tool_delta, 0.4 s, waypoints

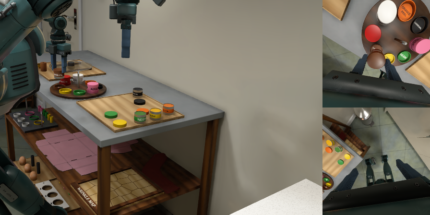R -83 200 980, 0 100 0, 8 0 -100, 110. L -438 442 1615, -1 100 0, 86 1 -50, 50. Base. Camera 1368, 2 35 94, 100 -6 0

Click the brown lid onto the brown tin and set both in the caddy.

R500500500 L501501530500500500489 B500500500
